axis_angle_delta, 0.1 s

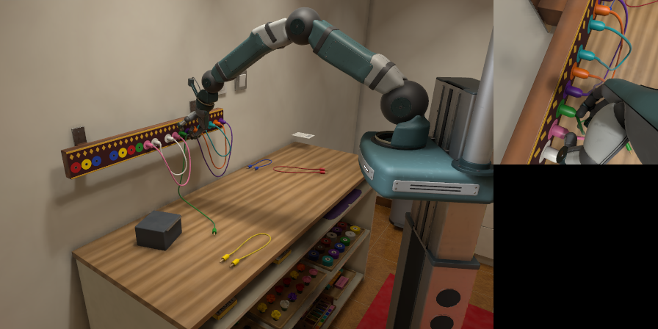R 735 -255 1118, 76 25 -60, -35 -61 -71, 16, tips 17 25 106, 17 69 108, 7 44 74. Base. Camera 343 984 1506, 12 -92 -37, -99 -13 0

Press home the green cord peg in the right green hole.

position: -1.7 -0.1 0.5; rotation: -0.83 -0.46 0.32 0.8; gripper: 1.6; thumb: 0.0 0.0 0.1; index: 0.0 -0.2 0.1; middle: 0.0 0.0 0.0
base: 0.1 0.0 -0.1
